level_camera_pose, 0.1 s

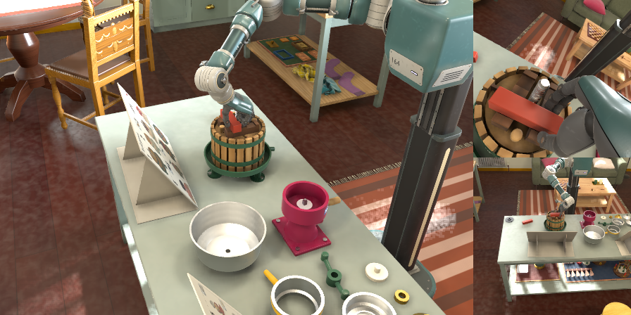R 4 762 1205, -12 98 16, 92 5 39, 33, tips 15 23 125, 24 71 126, 7 71 125, -10 42 59, -22 40 53. Base. Camera 980, 1 60 80, 100 -1 0
R501690551488598516592505539033t500500500i500500500m500500500r500500500l500500500 B500500500

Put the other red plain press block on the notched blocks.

R501688551488598516592505539034r500498505l500500503
